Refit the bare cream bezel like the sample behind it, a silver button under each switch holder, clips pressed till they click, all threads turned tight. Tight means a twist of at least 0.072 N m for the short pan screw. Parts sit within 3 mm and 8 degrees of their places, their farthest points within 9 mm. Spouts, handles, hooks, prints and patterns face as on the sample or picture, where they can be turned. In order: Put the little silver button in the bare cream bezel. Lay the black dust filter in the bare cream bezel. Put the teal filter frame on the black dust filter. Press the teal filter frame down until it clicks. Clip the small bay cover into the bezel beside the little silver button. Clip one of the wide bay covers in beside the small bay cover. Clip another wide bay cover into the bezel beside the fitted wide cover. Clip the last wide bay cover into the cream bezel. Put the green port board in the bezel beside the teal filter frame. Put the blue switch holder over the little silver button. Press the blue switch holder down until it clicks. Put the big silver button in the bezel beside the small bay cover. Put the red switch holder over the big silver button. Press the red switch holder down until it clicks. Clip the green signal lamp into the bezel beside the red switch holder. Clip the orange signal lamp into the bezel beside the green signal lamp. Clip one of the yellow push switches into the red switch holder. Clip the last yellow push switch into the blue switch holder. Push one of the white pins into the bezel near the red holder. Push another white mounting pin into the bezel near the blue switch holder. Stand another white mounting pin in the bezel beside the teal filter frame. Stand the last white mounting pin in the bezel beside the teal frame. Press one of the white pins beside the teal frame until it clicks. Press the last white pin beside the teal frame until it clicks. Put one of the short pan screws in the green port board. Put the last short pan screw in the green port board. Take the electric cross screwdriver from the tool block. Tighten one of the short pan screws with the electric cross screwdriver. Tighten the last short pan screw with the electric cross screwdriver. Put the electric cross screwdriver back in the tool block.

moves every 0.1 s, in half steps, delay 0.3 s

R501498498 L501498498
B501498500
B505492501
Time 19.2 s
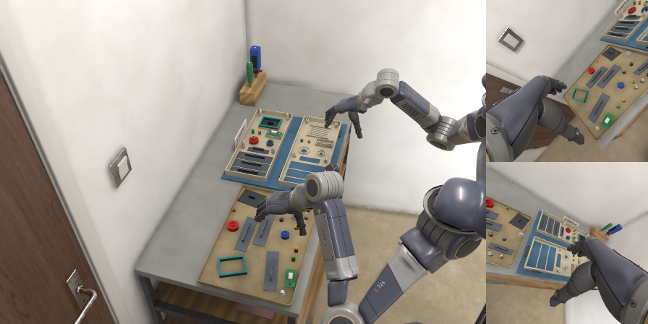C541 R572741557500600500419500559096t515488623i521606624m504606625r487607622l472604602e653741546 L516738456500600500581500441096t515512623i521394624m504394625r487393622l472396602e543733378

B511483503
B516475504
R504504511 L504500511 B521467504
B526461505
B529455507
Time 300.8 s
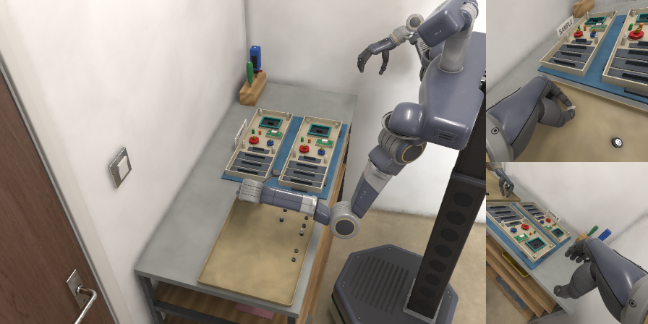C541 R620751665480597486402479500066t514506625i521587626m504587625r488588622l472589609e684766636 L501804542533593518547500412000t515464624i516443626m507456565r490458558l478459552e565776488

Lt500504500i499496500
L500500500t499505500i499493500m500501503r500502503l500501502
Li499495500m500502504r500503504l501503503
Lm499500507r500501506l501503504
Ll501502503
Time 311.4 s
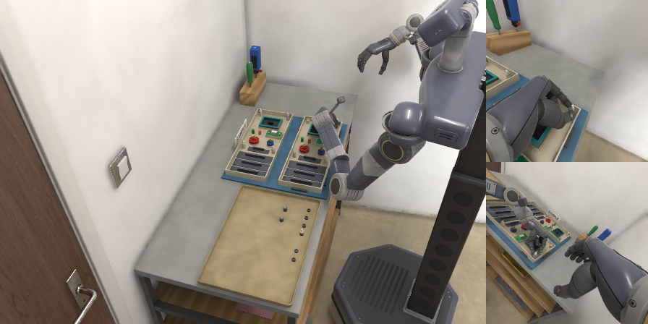C541 R620751666480597486402479500066t514506625i521587626m504587625r488588622l472589609e684766636 L584796643562571535546504411001t515466624i516444626m506456566r490458558l479459553e574777525

Lt500493498i501507498
Lt500491498i501508498
Lt500490497i502510497m500499498r500499499l500499499
L503500497t500495499i501505499m500500499r500500499
L503498497t500501500i500500499m500500501r500501500l500500501
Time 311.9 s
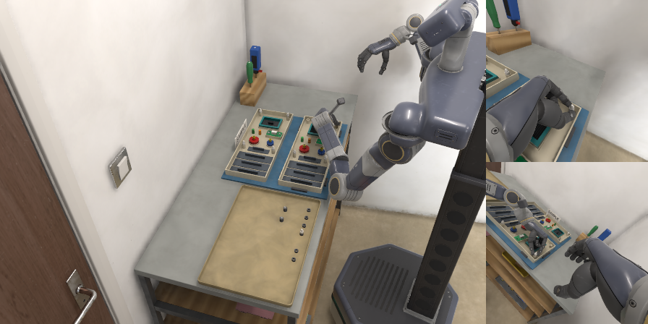C541 R620751665480597486402479500066t514506625i521587626m504587625r488588622l472589609e684766636 L584797643562571535546504411001t515466624i516444626m506456566r490458558l479459553e573777525

Lt500502500i499499500m500501501r500501501l500501501
L503498497t500503500i499497500
Lt500504500i500496500
Lt500505500i499492499m500500502r500500502l501500501
Lt500502500r500502503l500500502
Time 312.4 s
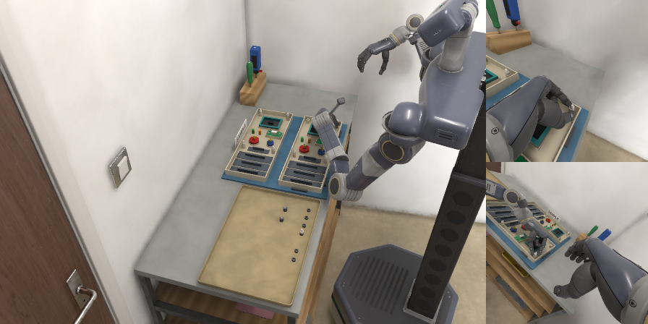C541 R620751666480597486402479500066t514506625i521587626m504587625r488588622l472589609e684766636 L584797643561571535546504411003t515467624i516443626m506456566r490459558l478459553e573777525

Li499496500m500500502r500502503
Lm500500502r500502503l500500502
L501488498m500500502r500500502
L501472498497500503500m500500502r500500502l500500502
L503466500494500510500m500500502r500500502
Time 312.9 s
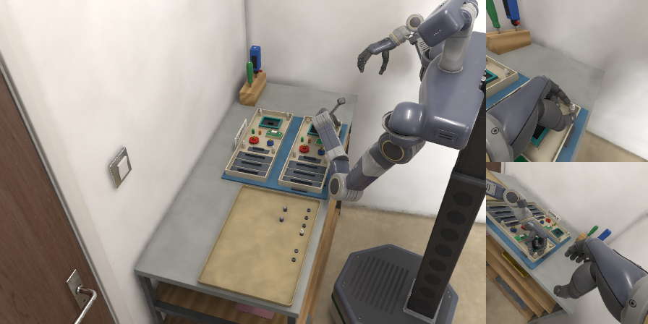C541 R620751666480597486402479500066t514506625i521587626m504587625r488588622l472589609e684766636 L584797643561571535546504411011t515471624i515435625m506456568r490460561l478460555e573777525

L506476500488500521500m500500502r500500502l500500502
L506486500484502528500m500500502r500499502l501501503
L504490501481502531500m500500502l501501502
L504490501481500531500m500500502
L507490501483500533500m500500502
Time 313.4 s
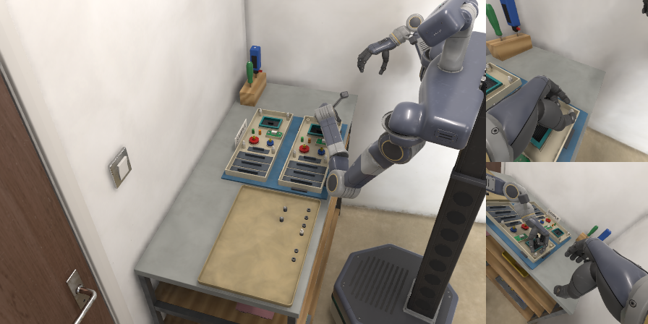C541 R620751666480597486402479500066t514506625i521587626m504587625r488588622l472589609e684766636 L584792643555577531546503411010t515471624i515435626m507457571r490461565l478460558e571775528

L507490501483502533500
L507490501483502533500
L507490501483500533500
L507492501481500531500
L506494500484502528500
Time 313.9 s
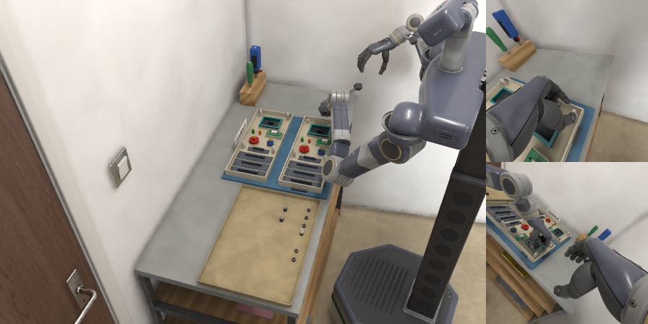C541 R620751666480597486402479500066t514506625i521587626m504587625r488588622l472589609e684766636 L584790644530594516544501410010t515471624i515435626m507457573r490460566l479461560e568769538

L506494500488502524500
L504494498493500515500
hold
hold
L500498497500500500500
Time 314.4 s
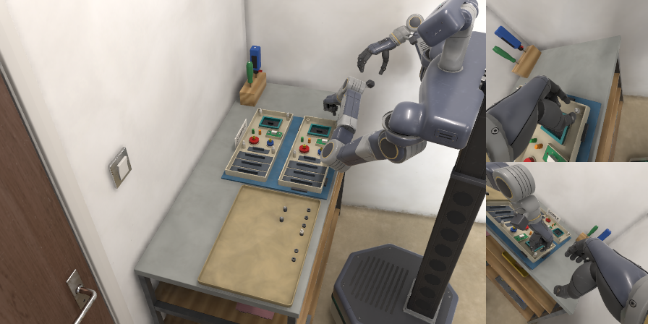C541 R620751666480597486402479500066t514506625i521587626m504587625r488588622l472589609e684766636 L585789644503600501543500410010t515471624i515435626m507457574r490460566l479461560e568761548

hold
Lt500501500i500498500
Lt499510502i499488502
Lt499524502i499474501
L500500497t500534499i500466498
Lt501531497i501472496
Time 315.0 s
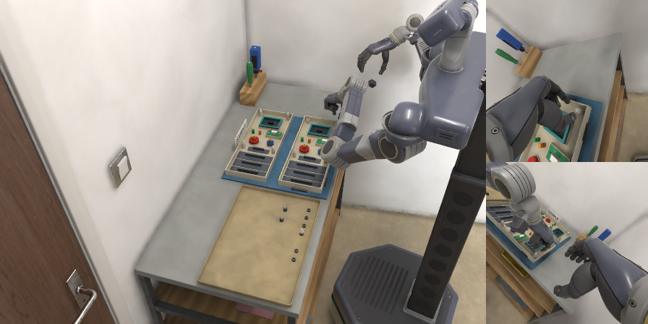C541 R620751666480597486402479500066t514506625i521587626m504587625r488588622l472589609e684766636 L585789644500600500543500410012t515472624i515434626m507457574r490460566l479461560e569761549

hold
Lt500508498
hold
hold
L492498475t500488502i500508502
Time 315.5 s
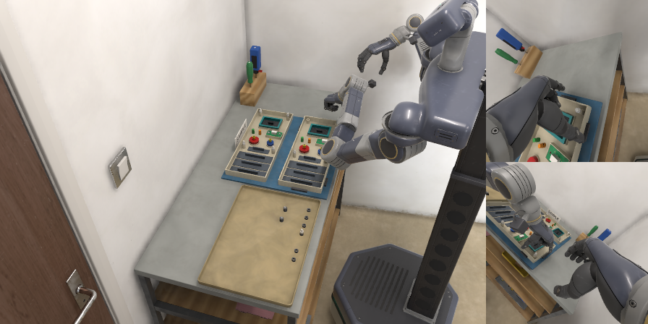C541 R620751666480597486402479500066t514506625i521587626m504587625r488588622l472589609e684766636 L585789644500600500543500410071t515511623i515395624m507457574r490460566l479461560e569761549

L483498449t500484500i500512502
L474498423t500485498i500512501e478532439
L468498405t500490492i500511494e479538425
L466500395500498500500t501489485i500511489e492542417
L466502395t501490486i501512483
L464500394497498500500t501488490i501511488
